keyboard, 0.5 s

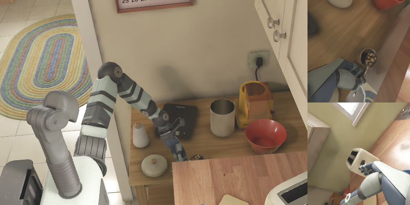R 78 979 650, 35 -12 93, 87 42 -27, 81, tips 13 -10 103, 18 89 104, 3 90 105, -11 90 102. L -16 1278 1096, 20 32 -93, -32 -87 -37, 0, tips 12 -35 104, 20 -46 104, 5 -45 105, -8 -36 47. Camera 1337, -7 65 76, 99 10 0

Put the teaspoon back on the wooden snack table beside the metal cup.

L> d1 r8 w1
